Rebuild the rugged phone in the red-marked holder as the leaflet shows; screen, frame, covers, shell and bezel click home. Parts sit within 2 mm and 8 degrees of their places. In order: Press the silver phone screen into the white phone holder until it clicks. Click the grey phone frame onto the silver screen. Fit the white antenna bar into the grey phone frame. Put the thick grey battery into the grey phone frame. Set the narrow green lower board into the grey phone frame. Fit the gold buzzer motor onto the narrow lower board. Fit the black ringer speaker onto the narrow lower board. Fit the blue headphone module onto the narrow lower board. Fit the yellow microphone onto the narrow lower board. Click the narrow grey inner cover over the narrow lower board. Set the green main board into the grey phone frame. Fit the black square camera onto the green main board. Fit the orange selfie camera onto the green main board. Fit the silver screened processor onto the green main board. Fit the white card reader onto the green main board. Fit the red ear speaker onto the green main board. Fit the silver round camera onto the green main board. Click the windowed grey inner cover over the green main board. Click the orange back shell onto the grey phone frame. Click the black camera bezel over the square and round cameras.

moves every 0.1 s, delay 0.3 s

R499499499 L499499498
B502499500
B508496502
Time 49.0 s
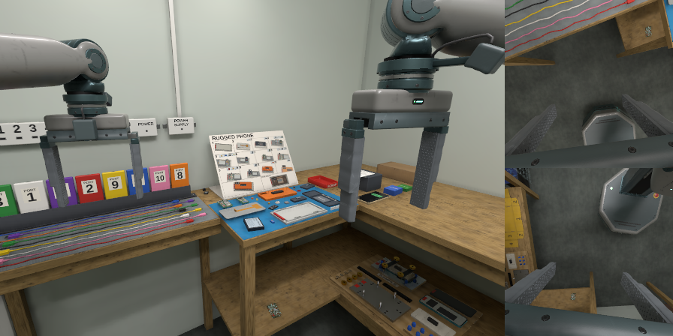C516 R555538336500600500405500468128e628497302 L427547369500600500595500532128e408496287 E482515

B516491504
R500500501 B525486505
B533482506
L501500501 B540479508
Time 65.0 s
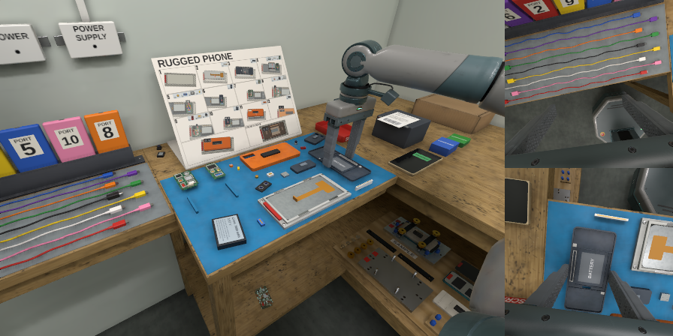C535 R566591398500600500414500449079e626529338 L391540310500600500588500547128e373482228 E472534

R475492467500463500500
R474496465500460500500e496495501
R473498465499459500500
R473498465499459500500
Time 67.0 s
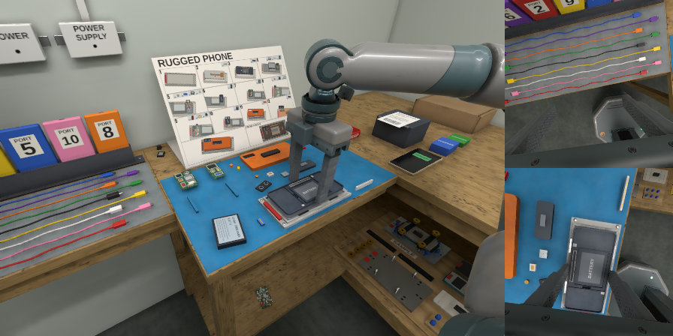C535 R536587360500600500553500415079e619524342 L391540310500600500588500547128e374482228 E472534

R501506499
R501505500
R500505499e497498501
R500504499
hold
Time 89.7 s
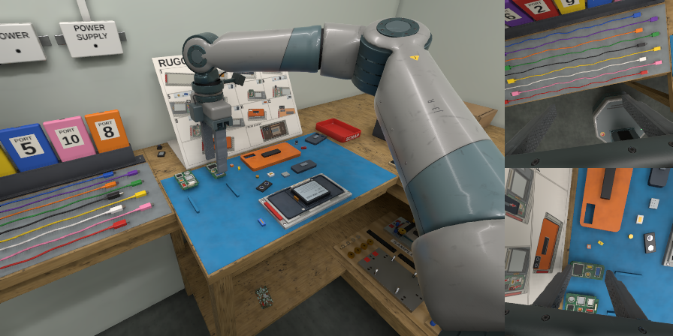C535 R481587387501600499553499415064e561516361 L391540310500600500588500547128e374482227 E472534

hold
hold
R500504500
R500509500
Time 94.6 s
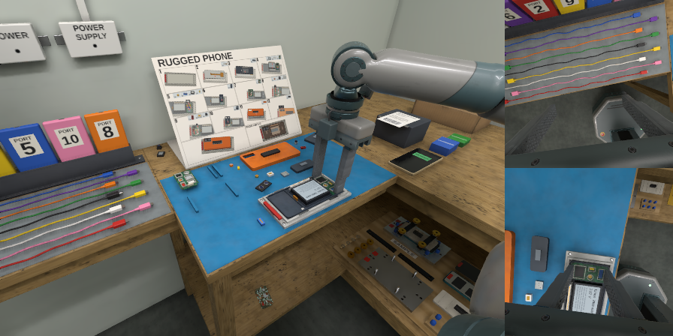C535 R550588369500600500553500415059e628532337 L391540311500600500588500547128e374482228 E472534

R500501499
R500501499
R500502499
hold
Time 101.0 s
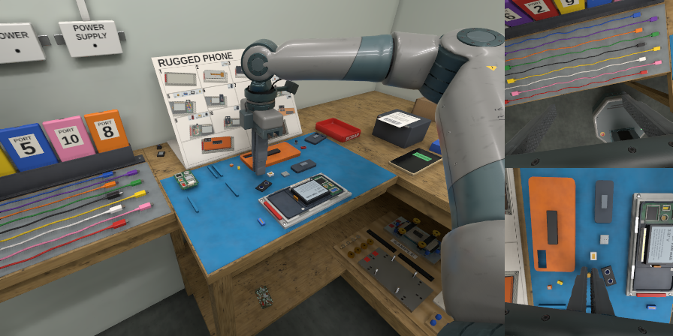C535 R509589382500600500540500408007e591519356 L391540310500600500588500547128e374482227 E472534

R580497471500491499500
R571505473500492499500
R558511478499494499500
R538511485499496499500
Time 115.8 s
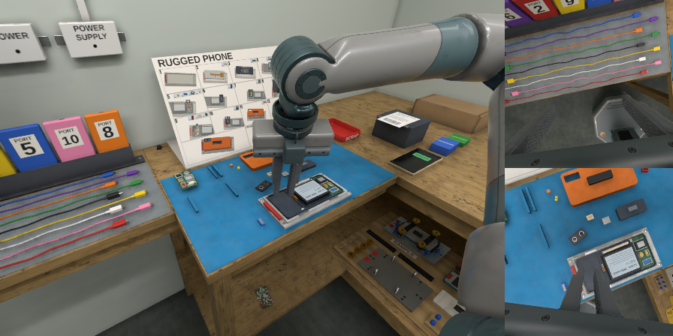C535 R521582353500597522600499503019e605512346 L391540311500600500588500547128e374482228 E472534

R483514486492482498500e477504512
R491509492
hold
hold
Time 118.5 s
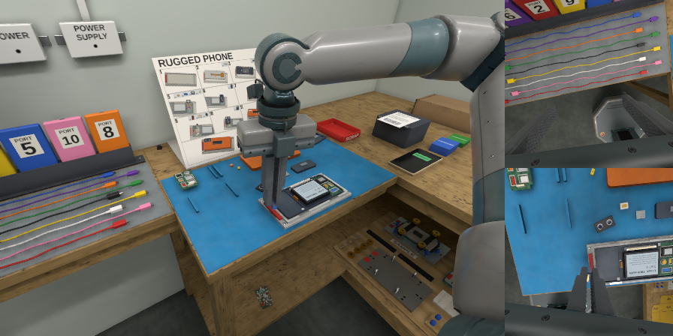C535 R515583347499600500596501529008e600513350 L391540310500600500588500547128e374482228 E472534

R542499519501539499500e534514482
R542499518501539499500e533516483
R542499518500539499500e531518483
R542499519500539499500e530518483
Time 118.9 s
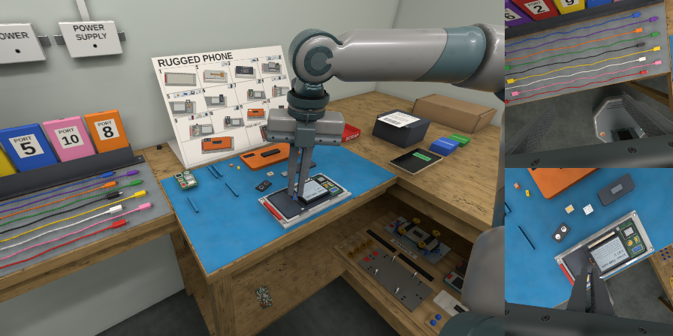C535 R529582353499600500598501483008e613517344 L391540310500600500588500547128e374482228 E472534

R542499519500539500500e527519483
R541500518500538499500
R537506515500534499500
R530511512500527499500
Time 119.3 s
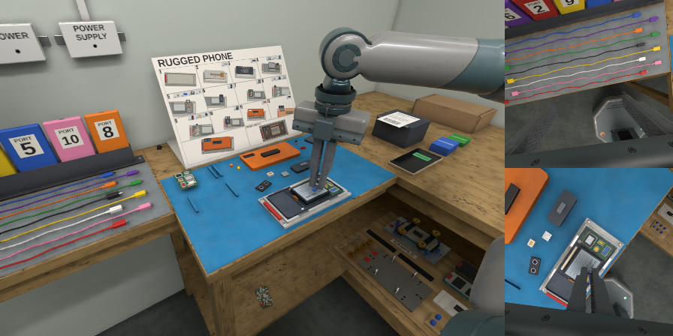C535 R543582360500600500582500443008e623523338 L391540311500600500588500547128e374482228 E472534

R519511508501518499500
hold
R503502501
R501500499500501500500
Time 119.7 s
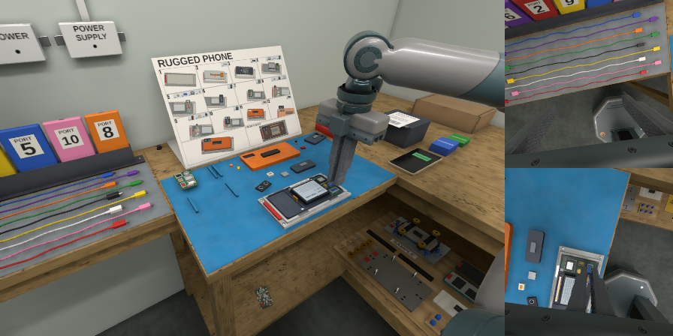C535 R553584364500600500559500420008e631529333 L391540311500600500588500547128e373482228 E472534

hold
hold
hold
hold
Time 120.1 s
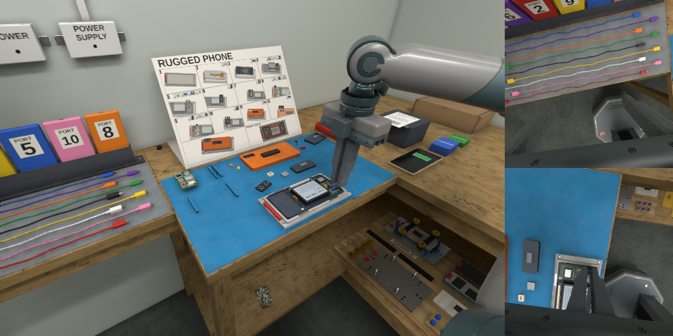C535 R555586366500600500553500415008e632531332 L391540311500600500588500547128e374482228 E472534

R498498498
hold
hold
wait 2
R499503499
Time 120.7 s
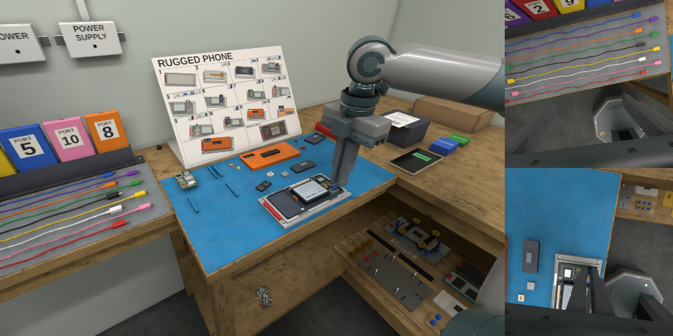C535 R555586366500600500553500415008e632531332 L391540311500600500588500547128e374482228 E472534

R500507499500499500500
R500509499
R500507499
R500505499
R500503499
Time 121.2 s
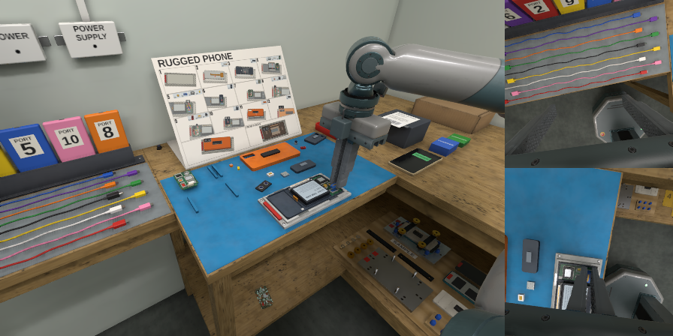C535 R555586365500600500553500415008e632532333 L391540311500600500588500547128e374482228 E472534

hold
hold
R500500499
R501497499
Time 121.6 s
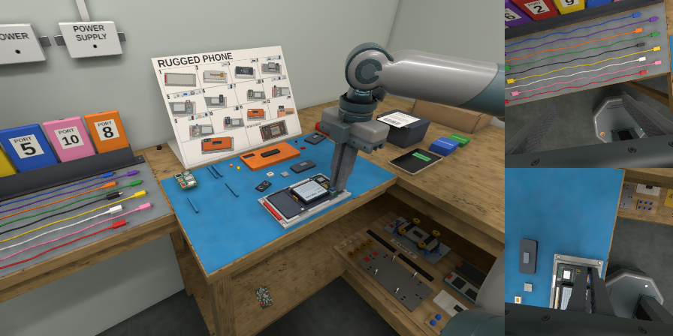C535 R555588366500600500553500415008e632533333 L391540311500600500588500547128e374482228 E472534

R501495499
hold
R500498499
R500501499
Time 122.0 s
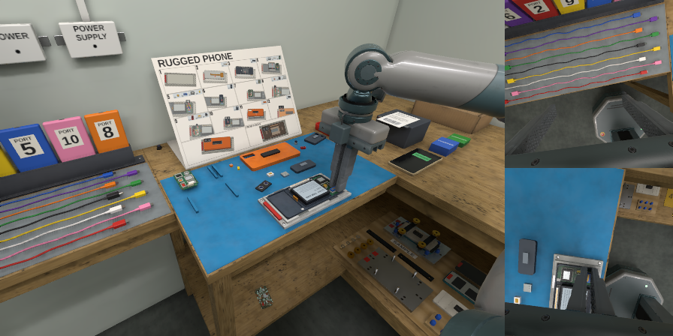C535 R555589365500600500553500415008e633533333 L391540311500600500588500547128e374482228 E472534

R499502499
R500503499
hold
hold
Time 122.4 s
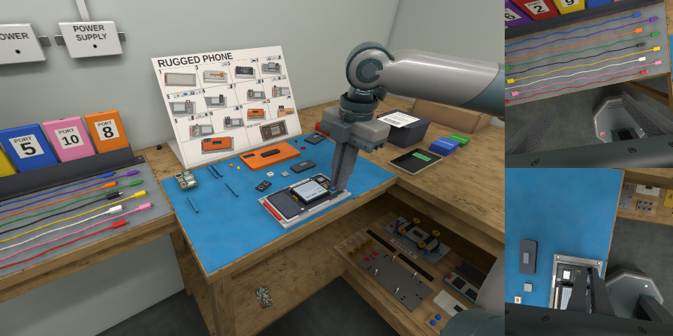C535 R555588365500600500553500415008e633533333 L391540311500600500588500547128e374482228 E472534

R500500499
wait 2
R500500499500500500510
R500500499500500500503
R500496499
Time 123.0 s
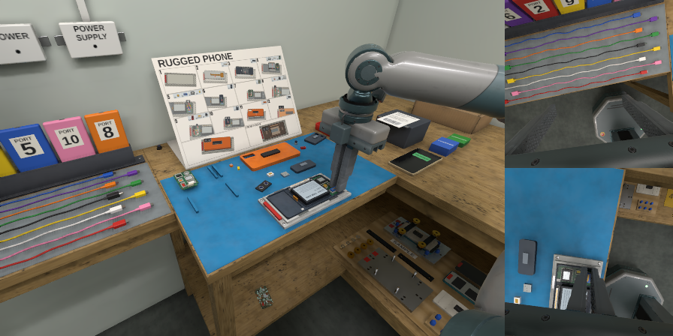C535 R555589366500600500553500415008e633533333 L391540311500600500588500547128e374482228 E472534

R500488499
R496483501500504500500
R489482503501510500500e488482506
R479486507500519500500
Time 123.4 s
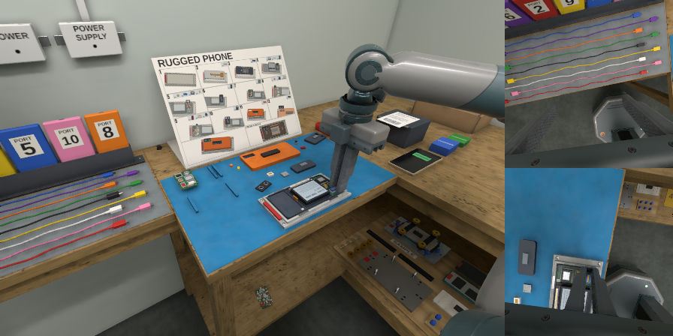C535 R555589365500600500553500415011e633533332 L391540311500600500588500547128e374482228 E472534

R470490511500528500500
R463493515500535500500
R460496516500539500500
R458498516501540500500e461472521
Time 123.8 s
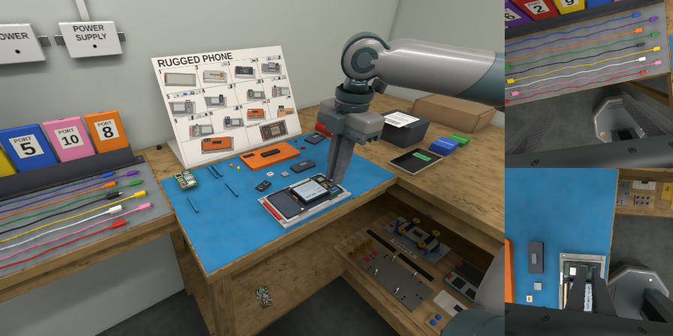C535 R552584367500600500543500410011e630529334 L391540311500600500588500547128e374482228 E472534

R458499516501540500500e460473519
R458499516501540500500e459474518
R458499517500540501500e457478518
R458499517500541501500e457479517
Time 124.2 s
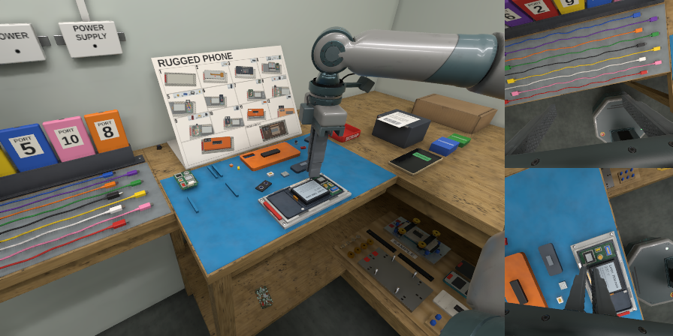C535 R539583372500600500503500400011e620521340 L391540311500600500588500547128e374482228 E472534

R458499517500541501500
R458499517501541500500
R458499516501540500500e456494518
R458499517501540500500e456497517
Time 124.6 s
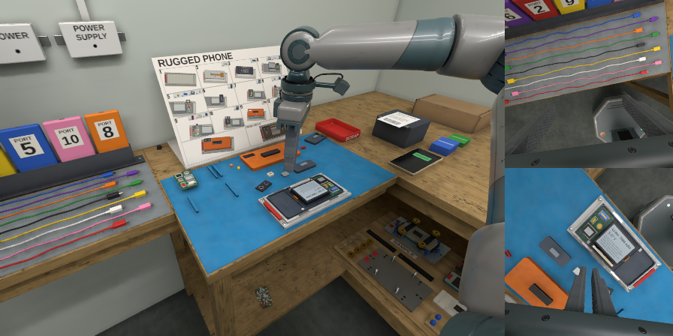C535 R526583378500600499460500408011e607513346 L391540310500600500588500547128e374482228 E472534

R458499517501540500500e456497515
R458499517501541501500e454493512
R458499516501541501500e453491510
R461503515500538501500e456494509
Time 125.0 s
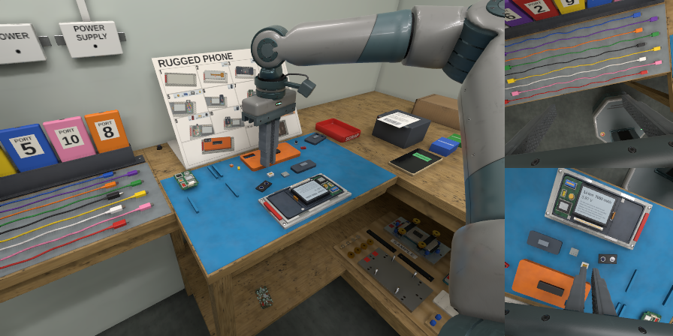C535 R513583383501600500425500434011e593509351 L391540310500600500588500547128e374482228 E472534

R467511513500532500500e462498508
R476514509500523500500
R486512505
R494506502501506501500
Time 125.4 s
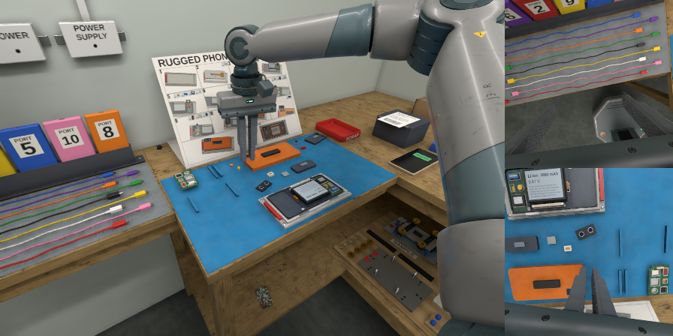C535 R500583389500600500404500472011e579506354 L391540310500600500588500547128e374482228 E472534

hold
hold
hold
R501499499500500500500
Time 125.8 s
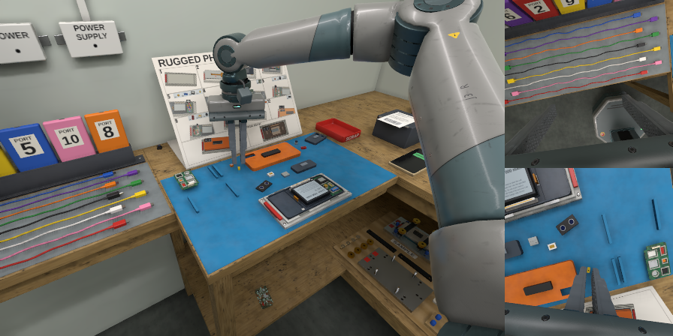C535 R496587391500600500401500487011e572507356 L391540310500600500588500547128e374482227 E472534

hold
R501500499
R500506499
R500512499
R500515499
R501512499
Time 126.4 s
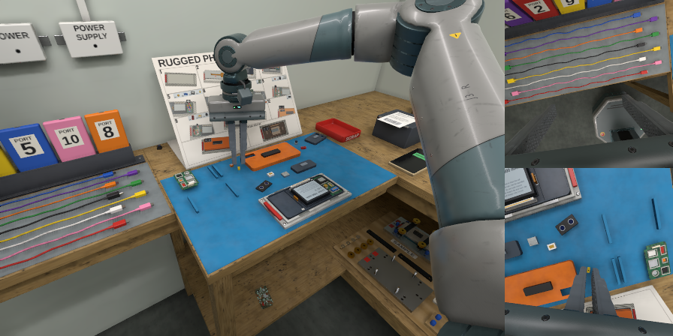C535 R496587391500600500401500488011e573507356 L391540310500600500588500547128e374482227 E472534

R501507499
hold
hold
hold
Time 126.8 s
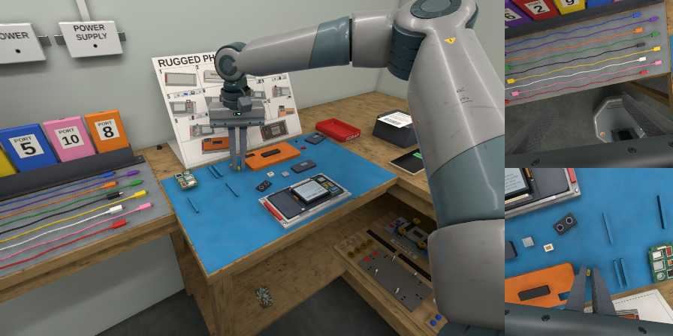C535 R496592391500600500401500488011e572509357 L391540310500600500588500547128e374482227 E472534

R500499500500501500489
hold
R500499499
hold
R500494499
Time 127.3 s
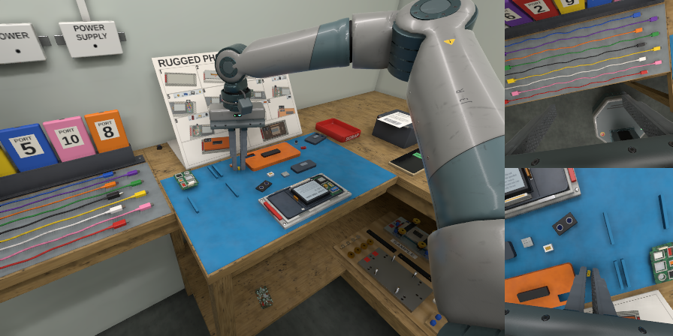C535 R496592391500600500401500488009e573509357 L391540310500600500588500547128e374482227 E472534

R500484499
R507476497500498500500
R518472492500496501500e518489491
R535475486500492502500
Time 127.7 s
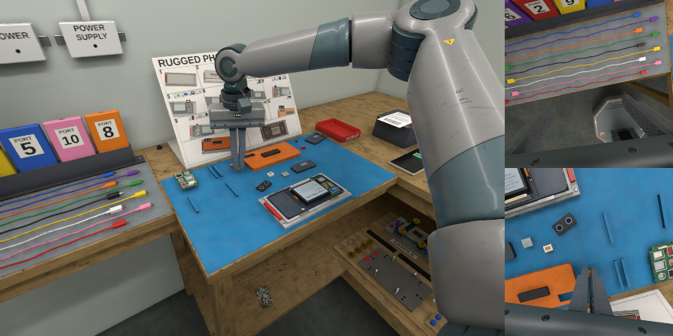C535 R496592391500600500401500489005e573509357 L391540310500600500588500547128e374482227 E472534

R551481480499489503500
R563489476499487503500
R569495473498485503500
R570498472499484503500e576532479
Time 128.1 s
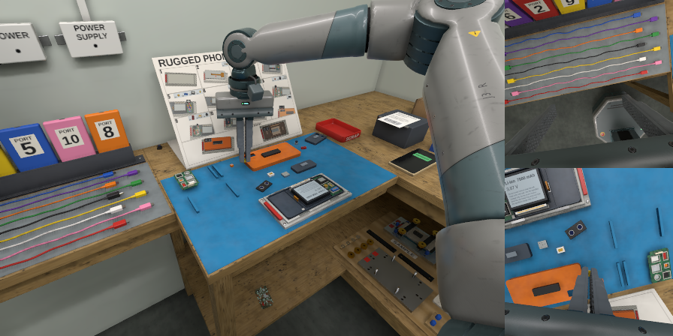C535 R502584388499600500401499484005e578506354 L391540310500600500588500547128e374482227 E472534

R571499471498484503500
R571499471498484503500
R572499471498485502500
R566502473498486502500
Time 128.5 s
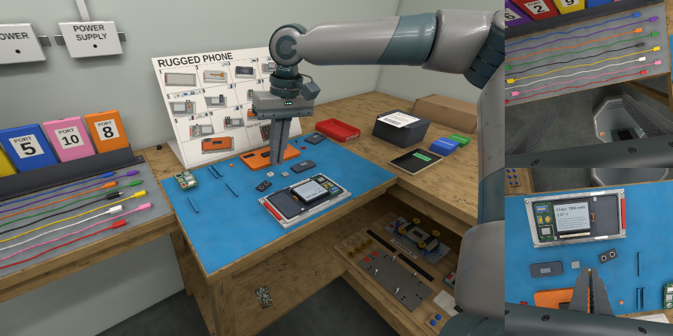C535 R522582381494600499405494468005e601511348 L391540310500600500588500547128e374482228 E472534

R557509477498488502500
R541512483499491501500
R524510490499494500500
R511504495
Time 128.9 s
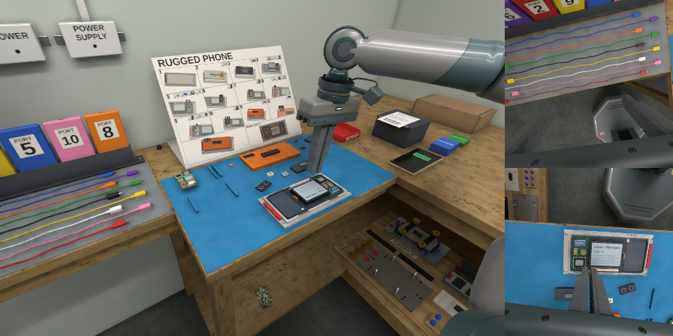C535 R544582372491600496412491453005e623524338 L391540310500600500588500547128e374482228 E472534

hold
hold
hold
hold
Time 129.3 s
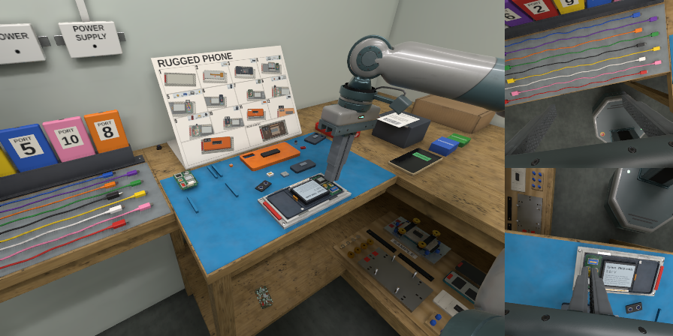C535 R552585369491599495415489448005e632532333 L391540311500600500588500547128e373482228 E472534

R500503498
R500507498
R500508498
R500507499
R500505499
R500503499
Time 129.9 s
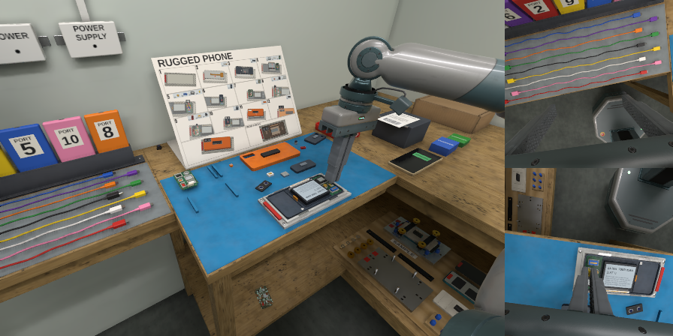C535 R552586369491599494415490448005e632532333 L391540311500600500588500547128e374482228 E472534

hold
hold
hold
hold
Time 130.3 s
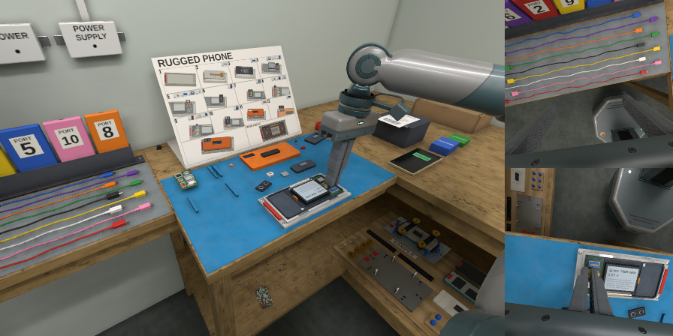C535 R553589369491599494415490448005e632533333 L391540311500600500588500547128e374482228 E472534

R499500499500500500510
R499500499500500500504
R499495499
R500487499
R494482512501500499500e488483507
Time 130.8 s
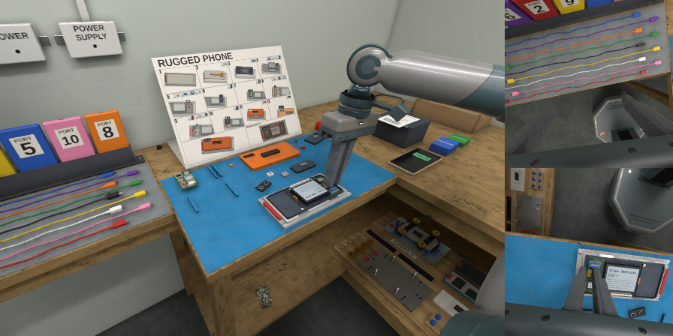C535 R552589369491599494415490448015e633534333 L391540311500600500588500547128e374482228 E472534

R482482534503500496500e469469520
R471491556504500494524e450463533
R464504570505501492500e438466540
R468512562505501493500e443478536
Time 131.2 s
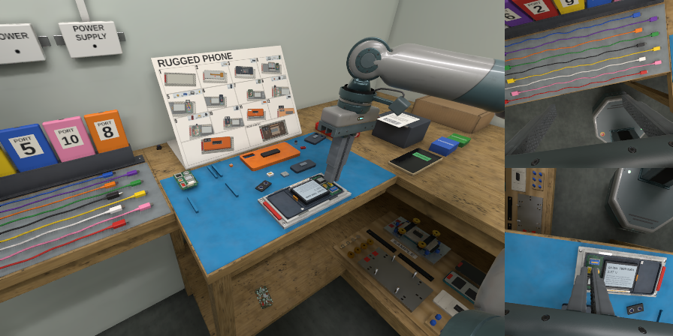C535 R552585371491599495415490448007e632532333 L391540311500600500588500547128e373482228 E472534

R479510541e462488523
R490505519
R497501506
hold
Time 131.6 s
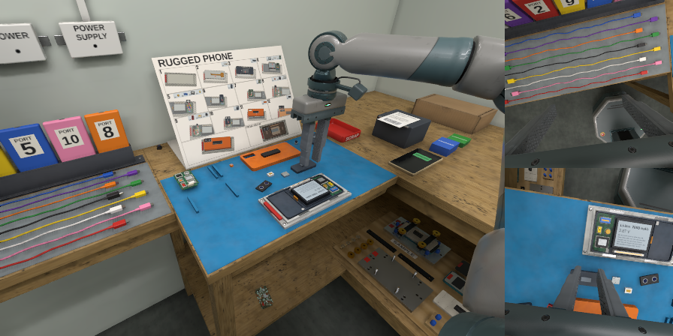C535 R543586388498600498415497448031e616522344 L391540311500600500588500547128e374482228 E472534

hold
hold
hold
hold
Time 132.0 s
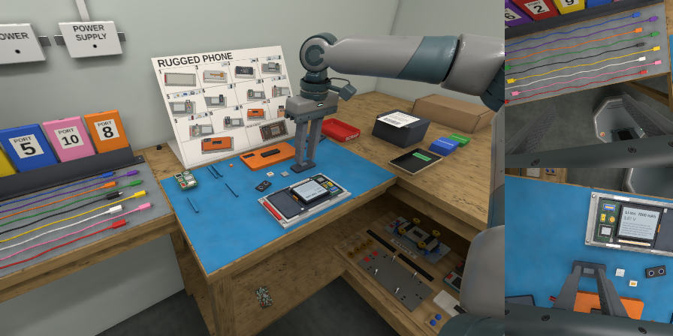C535 R540587393500600500415500448031e611521346 L391540310500600500588500547128e374482228 E472534

R500504499
R500509499
R500511499
R500510499
hold
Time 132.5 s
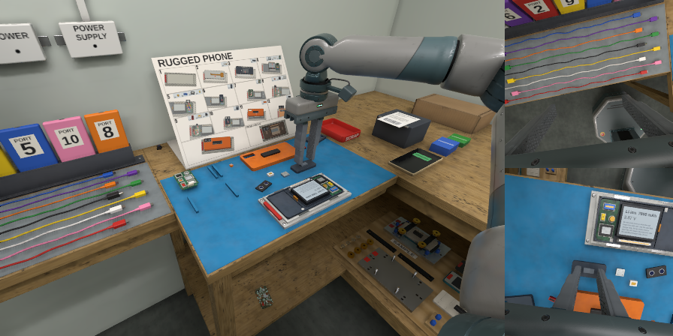C535 R540588393500600500415500448031e612521346 L391540310500600500588500547128e374482228 E472534

R500502499500500500485
R500500499
hold
hold
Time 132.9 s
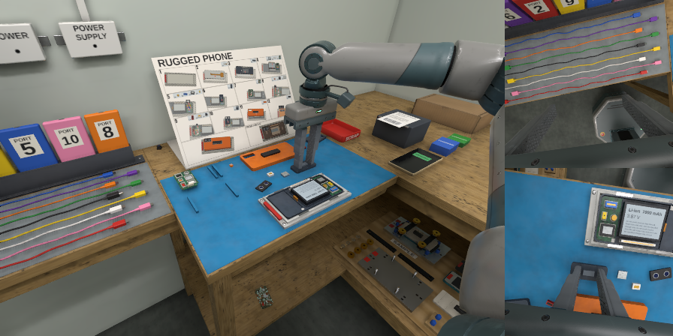C535 R540591393500600500415500448031e612522346 L391540310500600500588500547128e374482228 E472534

R500497499500500500495
R500489499
R500479498500499500500
R501473495500493500500
R503473491500486500500
R505478485500476500500e506495494
